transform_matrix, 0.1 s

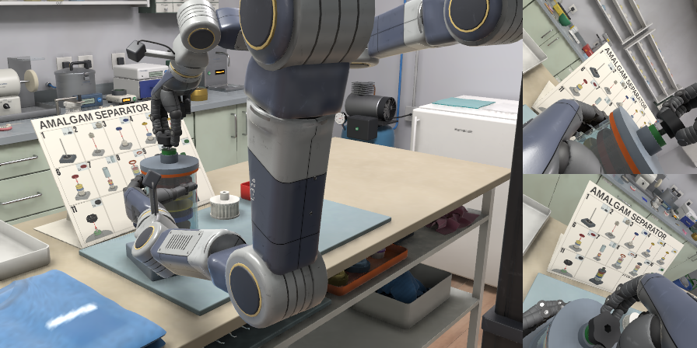R 605 -33 267, 0 0 -100, 96 -27 0, 34, tips 15 21 125, 24 71 126, 6 70 125, -10 40 60, -21 39 54. L 599 -16 178, 34 -93 10, -94 -34 0, 94, tips 15 7 124, 21 -102 125, 4 -102 125, -12 -102 121, -28 -103 103. Base. Camera -280 663 515, 65 -70 -28, -73 -68 0
right matrix: 0.270 0.963 -0.003 0.605 0.963 -0.270 -0.004 -0.033 -0.004 -0.002 -1.000 0.267; gripper: 0.034; thumb: 0.015 0.021 0.125; index: 0.024 0.071 0.126; middle: 0.006 0.070 0.125; ring: -0.010 0.040 0.060; little: -0.021 0.039 0.054
left matrix: -0.036 -0.939 0.342 0.599 0.096 -0.344 -0.934 -0.016 0.995 -0.001 0.103 0.178; gripper: 0.094; thumb: 0.015 0.007 0.124; index: 0.021 -0.102 0.125; middle: 0.004 -0.102 0.125; ring: -0.012 -0.102 0.121; little: -0.028 -0.103 0.103
base: 0.000 0.000 0.000

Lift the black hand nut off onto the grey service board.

right matrix: 0.277 0.961 -0.004 0.605 0.961 -0.277 -0.001 -0.034 -0.002 -0.003 -1.000 0.268; gripper: 0.020; thumb: 0.016 0.036 0.122; index: 0.022 0.060 0.123; middle: 0.006 0.064 0.123; ring: -0.010 0.040 0.058; little: -0.021 0.039 0.053
left matrix: -0.036 -0.939 0.343 0.600 0.096 -0.345 -0.934 -0.017 0.995 -0.001 0.102 0.178; gripper: 0.079; thumb: 0.014 -0.030 0.125; index: 0.021 -0.081 0.128; middle: 0.004 -0.091 0.126; ring: -0.012 -0.095 0.122; little: -0.028 -0.104 0.103
